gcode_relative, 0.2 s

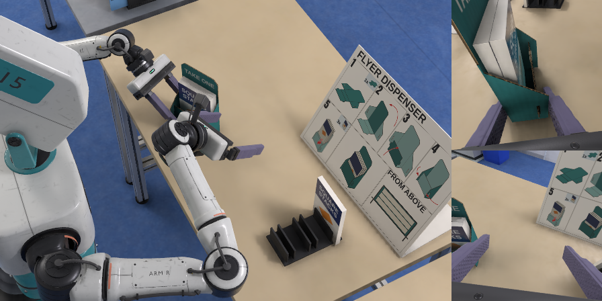R 526 28 177, 70 30 -65, 39 -92 0, 128. L 471 239 25, 40 -68 -62, -86 -50 0, 58. Base. Camera 99 -971 1573, 22 55 -80, 92 -39 -1

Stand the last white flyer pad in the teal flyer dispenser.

T1 G91 G1 X20.0 Y-44.6 Z5.2 A0.2 B-0.6 C-4.3 S128.0
T2 G91 G1 X0.0 Y0.0 Z0.0 A0.0 B0.0 C0.0 S54.0
